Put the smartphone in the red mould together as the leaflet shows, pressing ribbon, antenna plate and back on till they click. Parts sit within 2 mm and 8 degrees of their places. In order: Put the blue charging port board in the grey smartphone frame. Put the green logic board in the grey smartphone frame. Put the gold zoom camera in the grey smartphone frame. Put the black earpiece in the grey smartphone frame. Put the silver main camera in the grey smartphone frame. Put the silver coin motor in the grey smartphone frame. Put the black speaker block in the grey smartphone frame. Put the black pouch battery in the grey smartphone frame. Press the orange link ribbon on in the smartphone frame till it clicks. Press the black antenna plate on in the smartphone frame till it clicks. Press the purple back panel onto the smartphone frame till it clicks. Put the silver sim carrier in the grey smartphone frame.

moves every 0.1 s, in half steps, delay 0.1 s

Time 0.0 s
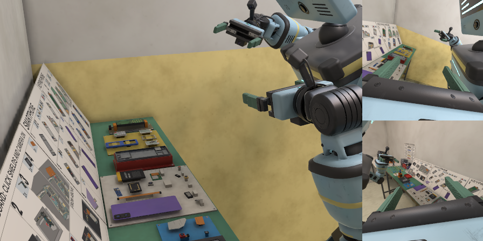C517 R536537583450507414418464545110e634554656 L543552464470507595595490530110e581622405

hold
B499498495
B497492482
B494483464
B490476449
B488472440
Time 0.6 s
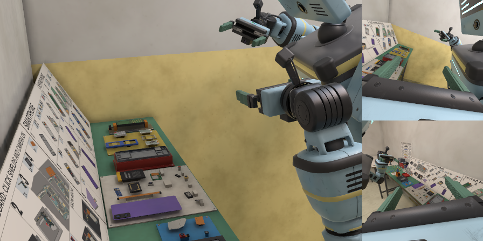C517 R545537598441507419423464552110e650554661 L540552478480506598597489521110e572622416

B487470436
B488471437
B489475444
B492481457
B495488472
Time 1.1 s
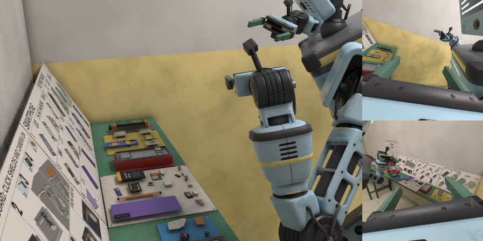C517 R569537626426507433435464567110e681554665 L541551510500507600599490500110e559622440

hold
hold
hold
hold
hold
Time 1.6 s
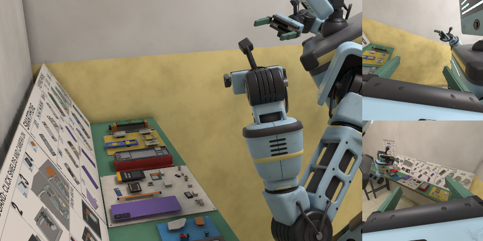C517 R573537629424507435438463569110e689554665 L541552514503506600599490498110e557622446

hold
hold
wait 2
L500500502
L498500506498502496500
L497500510498504494500
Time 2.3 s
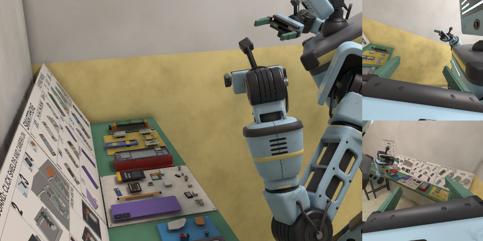C517 R573537629424507435438464569110e689554665 L541552514503507600599489497110e557622446

L497500514497504492500e485494509
L497500518495504490500e481492513
L495500522493504488500e477488510
L496502526491506489500e475484510
L496502530489506487500e471482510
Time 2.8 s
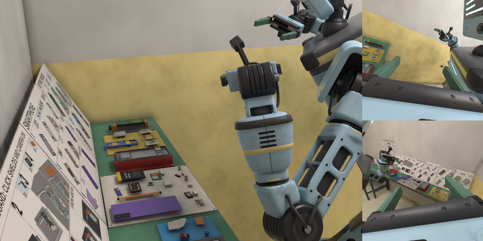C517 R573537629424507435438464569110e689554665 L540552519509511599598480494110e552620447

L496504534487506485500e469480512
L494506538485504483500e467478512
L495506540483504481500e465474514
L497508542483504481500e465472514
L497512546479502481500e465470514
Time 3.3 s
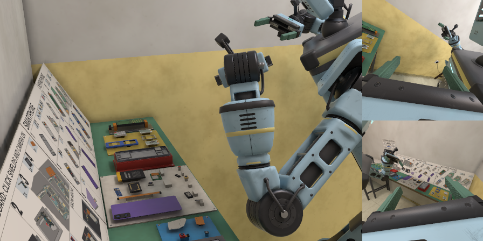C517 R573537629424507435438464569110e689554665 L538553531517524596592462493110e541612452

L497516548477500479500e465464514
L497518548473498480500
L495524548471496482500
L495528546469494482500e465456514
L495532544467492482500e467452510
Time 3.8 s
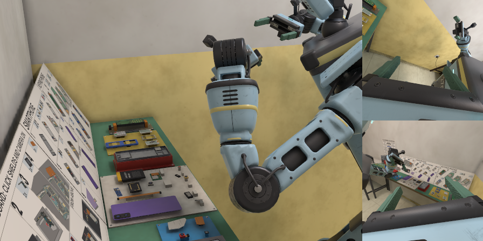C517 R573537629424507435438464569110e689554665 L537559543521542588584446505110e533604455

L491536543465488484500e469448510
L486540539465484486500e471448512
L484544535465480488500e475450510
L480546529463476490500e475446510
L475548522463474492500e478442507
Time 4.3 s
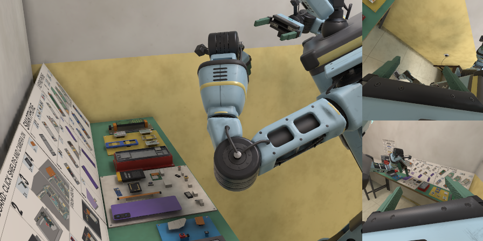C517 R573537629424507435438463569110e689554665 L533571555516568571571442540110e523587459

L471550514464472496500e480444507
L466548508466468498500e484442505
L460548503468466500500e486442505
L456546495468464502500e488444505
L451544487470462504500e492446503
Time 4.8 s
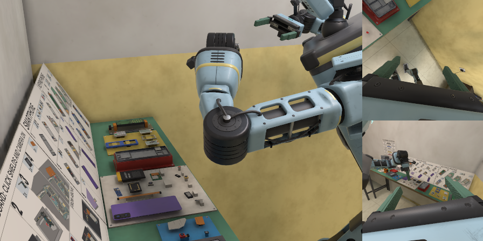C517 R573537629424507435438464569110e689554665 L523585556500588548551458576110e519572461

L449538479472462506500e496446498
L446536473474462508500e498446496
L446532469477462510500e498452500
L446526465479464511500e500456500
L446520463481466511500e502456498
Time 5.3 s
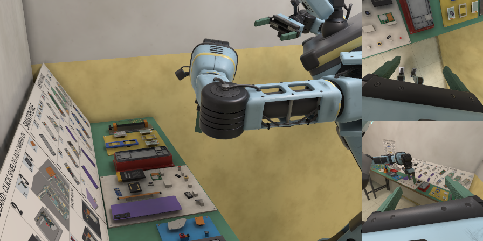C517 R573537629424507435438464569110e689554665 L508594549480595523521481596110e518558460

L447514461483466513500e504456496
L449512459485468513500e504462498
L453508461487472513500e504468498
L459506460489474513500e504474498
L464500464491476513500e506474496
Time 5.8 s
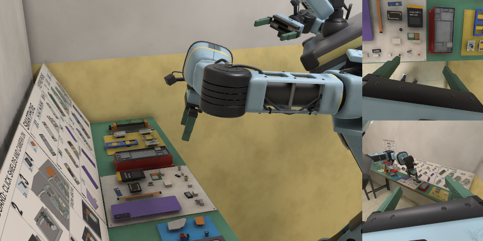C517 R573537629424507435438463569110e689554665 L496597539467594504496494600110e519550460

L468502468493480508500e504480500
L472500474495484508500e504482498
L477498477495486508500e504482498
L485498483496490506500e502490502
L491500489496494502500e502494498
